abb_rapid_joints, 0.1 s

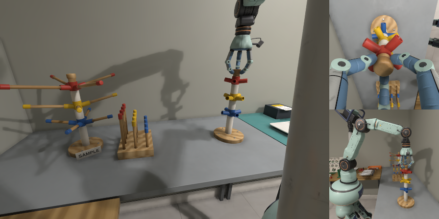R joints 14 19 84 2 71 -160, 500 -120 342, 0 0 -100, -83 56 0, 28, tips 0 -22 146, 18 10 146, -20 12 146. Torso joints 285. Base. Camera -135 335 401, 93 -16 -33, -18 -98 -2
MoveAbsJ [13.8,18.7,83.6,1.9,70.6,-160.2], vmax, fine, tool0;
g_MoveTo 27.5;
Set_thumb [0.0,-22.1,145.7];
Set_index [17.8,10.0,146.0];
Set_middle [-19.6,11.6,145.7];
Set_torso [285.1];
Set_base [0.0,0.0,0.0];

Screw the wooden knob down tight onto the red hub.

MoveAbsJ [13.8,18.7,83.5,1.9,70.6,-143.0], vmax, fine, tool0;
g_MoveTo 12.7;
Set_thumb [0.0,-9.7,140.7];
Set_index [1.9,1.0,137.1];
Set_middle [-3.5,2.2,137.5];
Set_base [-0.2,0.1,0.0];
